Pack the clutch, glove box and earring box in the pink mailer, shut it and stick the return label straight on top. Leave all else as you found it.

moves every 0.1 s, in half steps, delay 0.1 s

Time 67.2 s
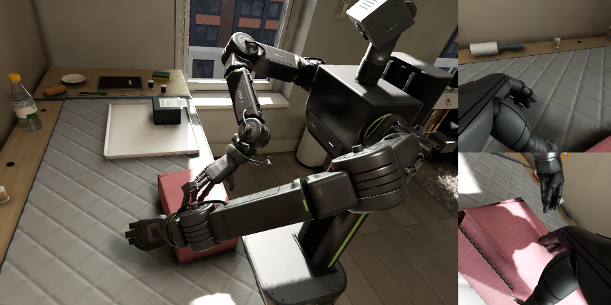C536 R508636379494600497418493443081t513483599i517599600m503600600r489597598l476594581e518563463 L473632347487576564595492529057t513496604i517426605m503426605r490425602l477423591e566565329

Rm501497502 L597446441485516519500t500499500i500501500r500502500l500502501
R508496506500500500500i500497501m502495503 L599460470478524528500t500494501i500504501m500502500
R514476508498500503500i500496502m502493503 L596472492471530534500t500498500i500502500
R518458510497500508500i500496503m502492503 L592480508468532539500t500494500i500504500
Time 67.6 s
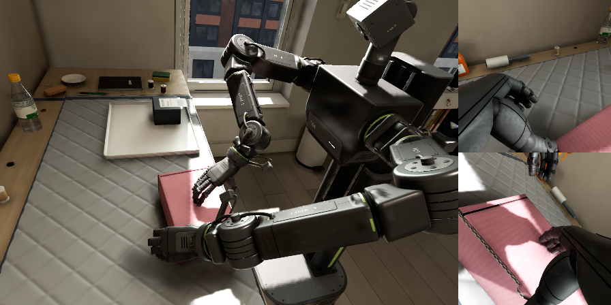C536 R510638380494600497418494443081t513482599i518599598m503600601r489597598l476594581e517565463 L489624337483580558598506520053t513493605i517428605m503427605r490427602l477425592e584559318

R521448512496500509500m500498500 L589482516468532539500t500501500i500499500
R519452511496500509500m499501500 L581484517471528534500
R516462509497500508500m499502499e507472505 L566486514478524528500
R508476506 L540492509486516517500
